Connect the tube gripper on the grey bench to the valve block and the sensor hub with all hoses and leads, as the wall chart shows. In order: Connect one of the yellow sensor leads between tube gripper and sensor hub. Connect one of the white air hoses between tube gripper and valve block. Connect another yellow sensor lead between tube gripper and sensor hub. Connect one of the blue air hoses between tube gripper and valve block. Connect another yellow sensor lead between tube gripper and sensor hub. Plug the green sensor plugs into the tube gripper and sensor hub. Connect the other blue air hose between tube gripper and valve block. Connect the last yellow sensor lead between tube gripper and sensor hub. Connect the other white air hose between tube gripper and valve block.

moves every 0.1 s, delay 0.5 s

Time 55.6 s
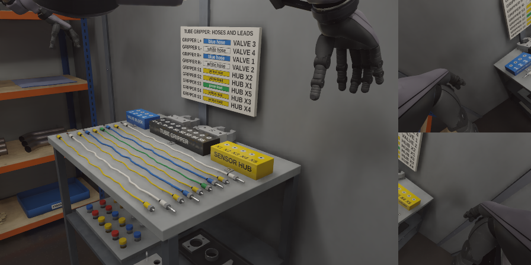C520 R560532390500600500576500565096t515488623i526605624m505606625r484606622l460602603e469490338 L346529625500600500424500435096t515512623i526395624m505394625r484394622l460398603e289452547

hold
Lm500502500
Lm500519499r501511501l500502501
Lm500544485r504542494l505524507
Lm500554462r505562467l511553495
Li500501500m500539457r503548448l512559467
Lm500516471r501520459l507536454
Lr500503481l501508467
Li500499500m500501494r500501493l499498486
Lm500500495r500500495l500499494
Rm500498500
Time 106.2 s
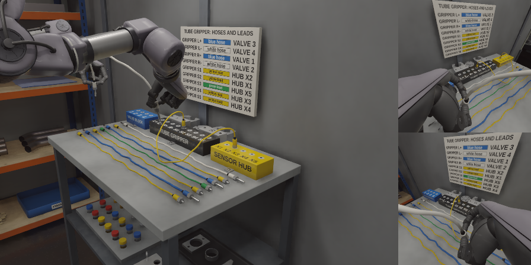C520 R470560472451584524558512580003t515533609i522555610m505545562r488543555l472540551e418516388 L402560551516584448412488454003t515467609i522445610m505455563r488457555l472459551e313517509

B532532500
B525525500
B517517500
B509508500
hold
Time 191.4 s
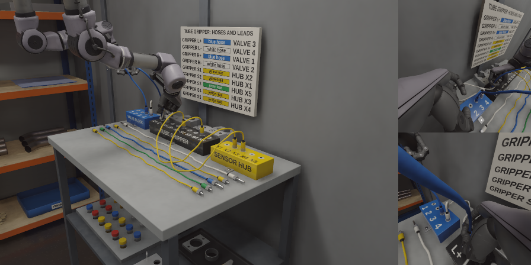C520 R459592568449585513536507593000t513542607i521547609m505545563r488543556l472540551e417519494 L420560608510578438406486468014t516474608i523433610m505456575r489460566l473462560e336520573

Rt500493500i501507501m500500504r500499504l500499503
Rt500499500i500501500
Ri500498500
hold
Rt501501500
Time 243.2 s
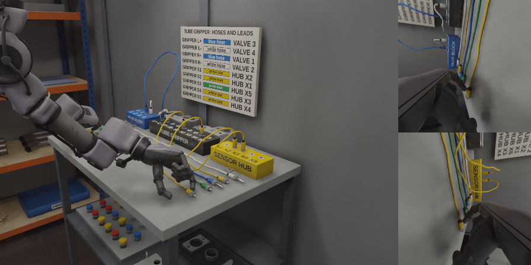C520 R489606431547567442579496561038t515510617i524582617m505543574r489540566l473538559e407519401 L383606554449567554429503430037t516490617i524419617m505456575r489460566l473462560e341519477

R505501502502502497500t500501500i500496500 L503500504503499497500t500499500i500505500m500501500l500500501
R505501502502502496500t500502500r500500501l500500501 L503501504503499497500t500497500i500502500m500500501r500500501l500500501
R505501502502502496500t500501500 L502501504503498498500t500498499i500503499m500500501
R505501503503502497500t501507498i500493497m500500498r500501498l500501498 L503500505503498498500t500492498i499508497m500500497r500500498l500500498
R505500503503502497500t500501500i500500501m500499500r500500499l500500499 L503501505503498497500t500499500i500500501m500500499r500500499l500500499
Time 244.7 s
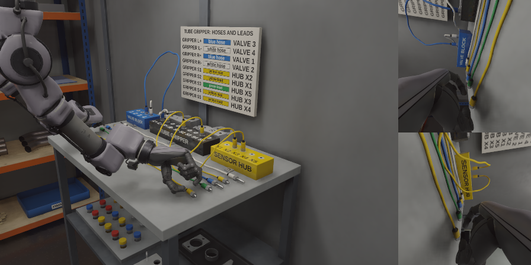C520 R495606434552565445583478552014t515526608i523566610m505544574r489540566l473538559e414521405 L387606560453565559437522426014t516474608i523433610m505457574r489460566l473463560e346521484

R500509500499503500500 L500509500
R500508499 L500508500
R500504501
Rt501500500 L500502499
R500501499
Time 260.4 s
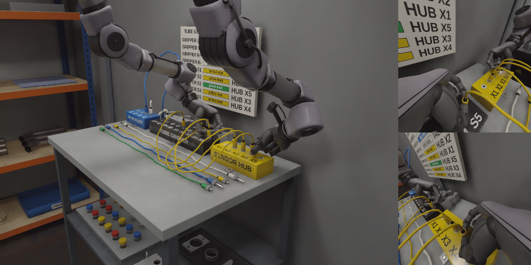C520 R540597477429568515534515593001t513534608i522556610m505545563r488543555l472540551e514513410 L509596513507579439402493479001t514466608i522444610m505455563r488457556l472459551e434517489

Rt507518490i499481486 Lt506479489i498521485
Rt507517491i499482487 Lt506480489
R500500500t507516491 Lt506481490i499520486
hold
hold
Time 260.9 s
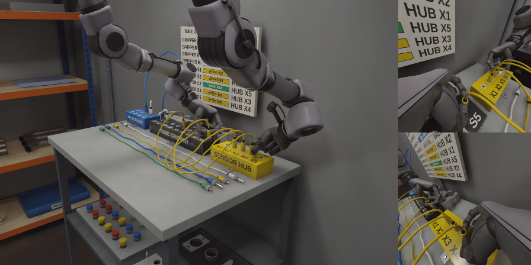C520 R539596477428568515534515593000t512535608i522556611m505545563r488543555l472540551e514513410 L509596513507579439402493479001t512466609i522445611m505455562r488457556l472459551e434517488

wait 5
Rt506515492i499483488 Lt506480489
Rt503508497i499491495 Lt506483491i499516488m500500501r500500501l500501501
Rt500499500i500499500 Lt504493496i500505494m500501506r500502505l500502504
Ri500501500 Lt504504499i501492497m500499508r500501505l501502506
Rt500499500 Lt503508501i501489499m500499508r500502507
Rt500499500i500501500 Lt502509501i501489500m500500506r500501506l500501505
Rt500499500i500501500 Lt501507500i501494501m500501504
Rt501495500i501506499m500500501r500499501l500500501 Lt500502499i500499500m500501502
Rt502491500i501510498m500499505r500499505l500499504 Lt500499499
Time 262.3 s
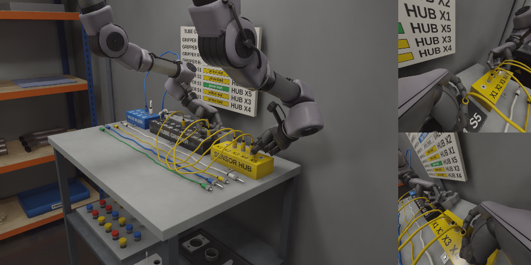C520 R540596477428568515533514593002t512534608i522557611m505545563r488543555l472540551e514513410 L509596513507579439402493479001t513466609i522444611m505456566r488459559l473461554e434517489

Rt503493500i501508499m500500506r500497506l501498505
Rt502497500i500503500m500500506r500498507l501498506
Rt501501500m500500505r500499505
Rm500499505r500500504l500500503
R504492500 L499492503
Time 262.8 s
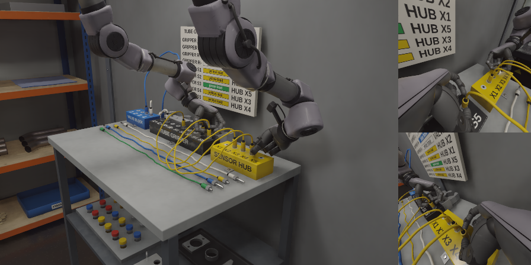C520 R539596477428568515533514593008t513530608i522562610m505545564r488542556l472540552e514513410 L509595513507578438402493480016t516475609i523433610m505456574r489460566l473462560e434517489

R509479499 L499480508
R512471497 L498472512
R512469495 L497470513499500501500
R512467490500501499500 L492467514499499501500
R513464483499502497500 L486464515499497501500
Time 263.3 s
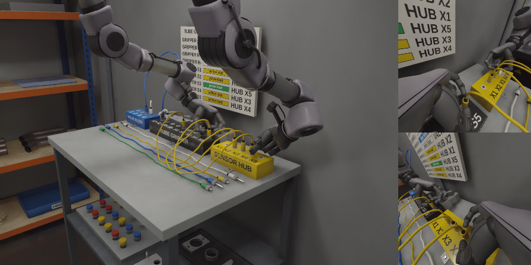C520 R540596477428568515533514593014t515526608i523567610m505544573r489540565l473538559e514513410 L509595513507578438402493480014t516474608i523433610m505456574r489460566l473462560e434517489

R512462477498503497500 L479464515499496502500
R512461473498504496500t500499500 L475463516499495503500i500499500
R510463469497506493500t500496500i500504499 L472464515500494503500t499504500i500496500
R507465465496507491500t501492500i501508499 L468466513503493504500t500508501i501492500
R503473465495507490500t500490500i501510500 L467474509506493504500t500510501i501490500
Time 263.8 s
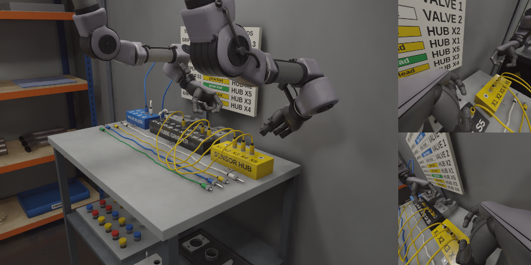C520 R547579473430570516535514593014t515526608i523567610m505544574r489540566l473538559e510517402 L506578520507579439403492478014t516474608i523433610m505456574r489460566l473462560e428518488

R500482467495508488500t500492502i501508502 L468483504509492504500t500508501i501492501
R495492470494508487500 L469493499512492505500
R491499473493507487500 L472500495513492505500i500499501
R490502474493508486500 L473502495515492505500
R490504474493508486500 L473503494515492505500
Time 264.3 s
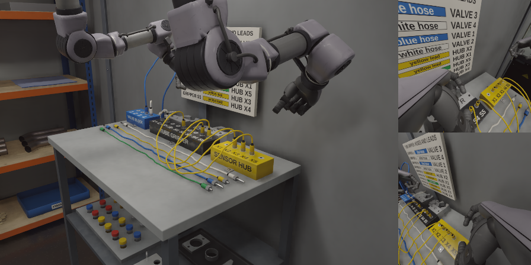C520 R552559457443580518547514587023t516520608i523573609m505544574r489540566l473538559e504519381 L491559528510581443407487466023t516480609i523427610m505456574r489460566l473462560e410519490

R490504475493508486500 L474504493515492505500
R490504476493508486500 L475504494515493505500
R490504475493508485500 L474504494515493505500
R490505475493507486500 L474505494515492505500
R490505475492508486500 L474505494516492505500
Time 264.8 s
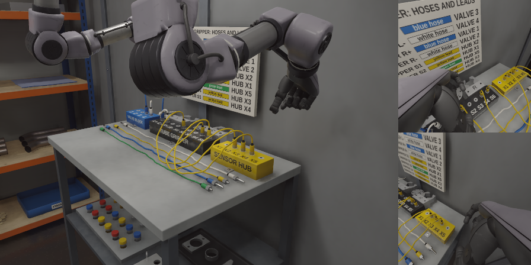C520 R550557441468594514563510577032t515514610i524579611m505544574r489540566l473538559e489519366 L475557528509594466414490449032t515486609i524422611m505456574r489460566l473462560e394519478

R490505475492508485500 L474505494516492505500
R492504482494506489500 L480503495512494504500
R496502492 L492502497
L500501500
hold
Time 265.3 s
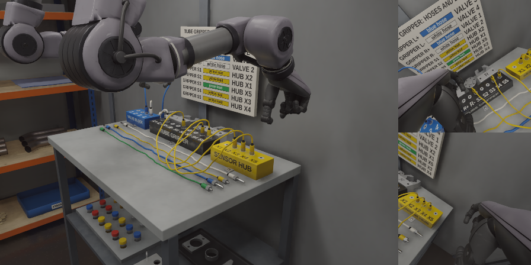C520 R546559427495600505575500566032t515514610i524579611m505544574r489540566l473538559e466516363 L461559526504600494424499435032t515486609i524422611m505456574r489460566l473462560e388517455

hold
hold
hold
L500500499
hold
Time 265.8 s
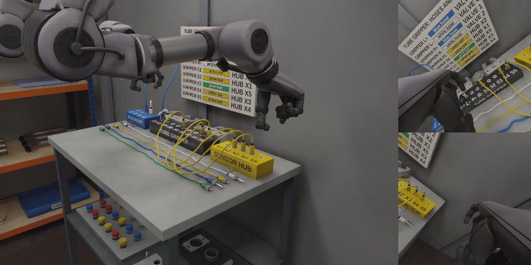C520 R544560421507600499579495561032t515514610i524579611m505544574r489540566l473538559e452512365 L454560525500600508428505431032t515486609i524422611m505456574r489460566l473462560e387512442

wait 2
B495500500
B482500500
B467500500
B455500500
B453501500
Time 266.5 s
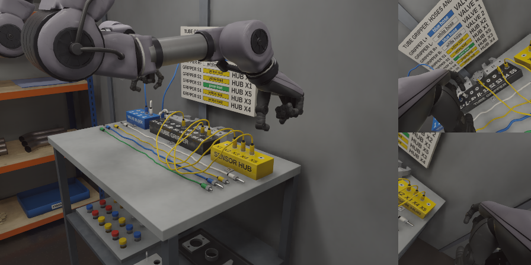C520 R544560421507600498579495561032t515514610i524579611m505544574r489540566l473538559e452512365 L454560525500600507428505431032t515486609i524422611m505456574r489460566l473462560e387512441

B458501500
B470500500
R502499501500500499500 B487500500
B497506500
B500518500
